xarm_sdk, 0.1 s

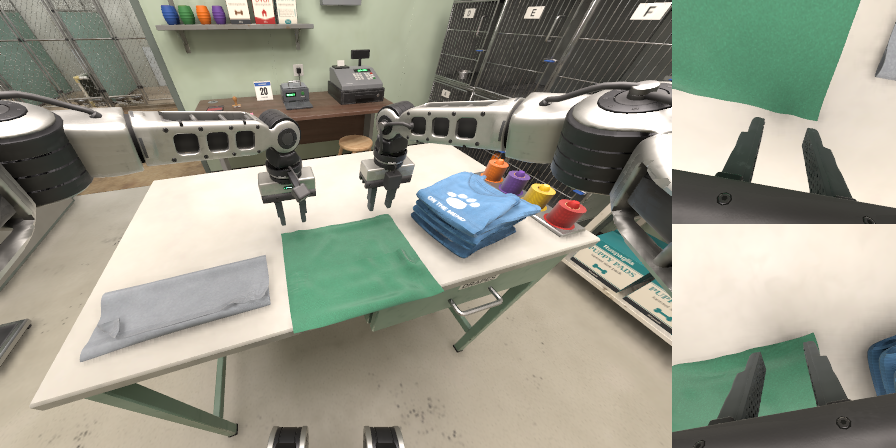R 582 -113 887, 5 2 -100, 26 -97 0, 37. L 528 103 886, 5 2 -100, -26 97 0, 37. Base. Head 0 43. Camera 123 0 1243, 73 0 -68, 0 -100 0
right.set_servo_cartesian([581.7, -113.2, 886.9, -179.8, -2.8, 14.9])
right.set_gripper_position(289)
left.set_servo_cartesian([528.4, 102.7, 886.1, 179.8, 2.8, -165.0])
left.set_gripper_position(289)
base.move(0.0, 0.0, 0.0)
head.move(-0.1, 42.9)

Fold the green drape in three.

right.set_servo_cartesian([580.8, -113.8, 882.9, -179.8, -2.9, 14.8])
left.set_servo_cartesian([527.3, 102.2, 882.1, 179.8, 2.8, -165.0])
head.move(0.0, 42.8)
